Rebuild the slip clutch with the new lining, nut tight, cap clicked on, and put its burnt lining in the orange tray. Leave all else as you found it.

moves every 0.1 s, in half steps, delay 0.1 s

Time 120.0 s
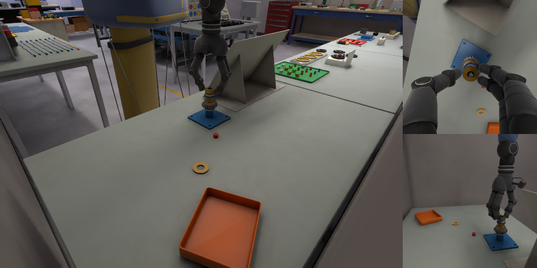C533 R510574436500600500592500460035t500470676i515528678m485529678e554407497

R498498502500500500500
hold
Rt500504500i500494499m500495500
R500496504500496500500
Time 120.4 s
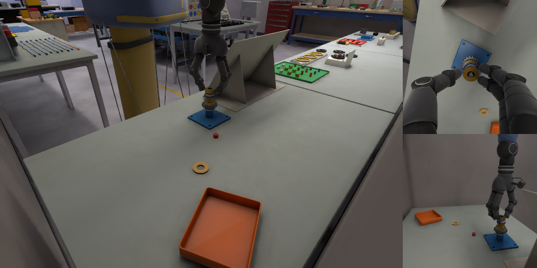C533 R510574436500600500591500459035t500471676i515528678m485529678e554407497

R500496504500494500500t500504500i500494500
R498496502500492500500t500504500i500495500m500501500
R498498502500472500500t500502500i500499500m500498500e501506494
R498498502500438500500t500506498i500496498m500495498
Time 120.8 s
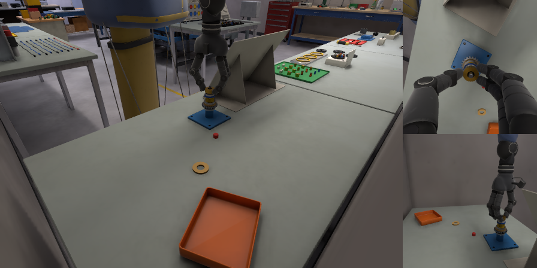C533 R510574436500600500594500465028t500474677i515524679m485526678e554407497

R498498500500412500500t500507497i500494497m500493498
R500496500500402500500t500508497i500493497m500493498
R500496500500402498500t500508497i500492497m500493498e509520505
R500496500500402498500t500510497i500492498m500492498
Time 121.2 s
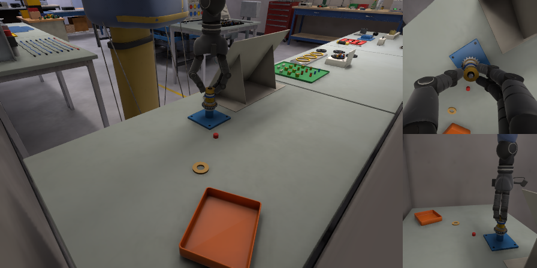C533 R510574436500600500596500527026t500475676i515523678m485524678e556410499

R500496500500400500500m500493498e507520507
R500496500500398500500i500491498m500492498
R502496502500398500500
R502496502500398498500
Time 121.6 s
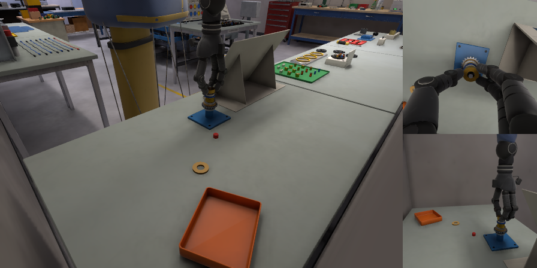C533 R510574436500600500554500584025t500475676i515523678m485524678e557414501

R502496502500398498500e507520507
R502496502500400500500
R502496502500400500500
R504496504500398498500e507522509
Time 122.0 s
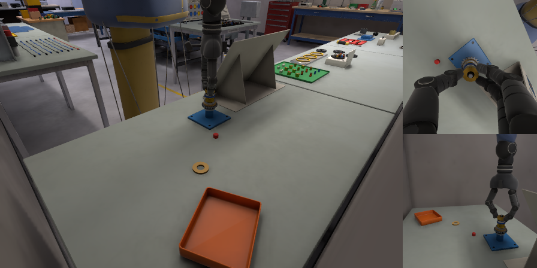C533 R511574435499600500483500599025t500475676i515522678m485524678e559418505

R502498504500398498500
R502498504500400500500e505520507
R502498504500402500500
R501496506500402500500
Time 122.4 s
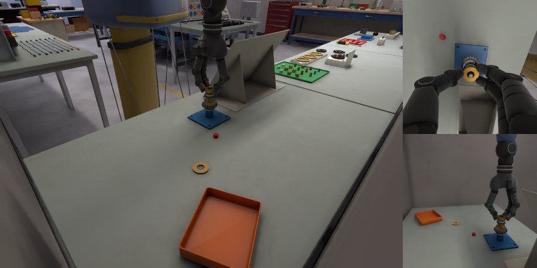C533 R511574435500600500421500562025t500475676i515523678m485524678e561422508

R499496506500402500500e505522509
R499496506500404498500
R499498506500404498500
R499498506500402500500e505520509
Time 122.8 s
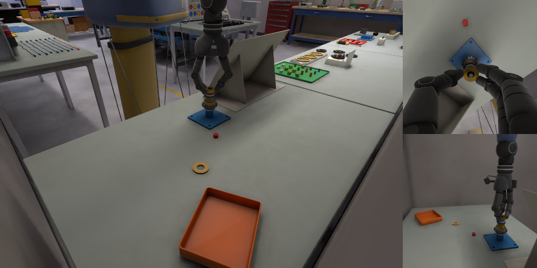C533 R511574436500600500400500495025t500476676i515523678m485524678e562426511

R497496506500402500500
R497496506500404500500
R497498506500404500500e502520500
R497498506502402500500
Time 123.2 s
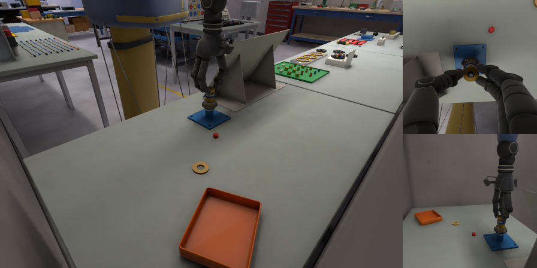C533 R511574436500600499428499431025t500476676i515523678m485524678e563430514

R495496506502402500500
R496496504500404500500e504520504
R496496504500404498500
R496496504500402500500
